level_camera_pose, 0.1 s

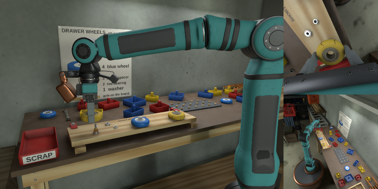R -176 237 651, 0 100 0, 23 0 -97, 74. Base. Camera 345, 0 24 97, 100 -1 0
R456559413500600500523500403074 B500500500

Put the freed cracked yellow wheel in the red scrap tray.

R441556412500600500540500408064
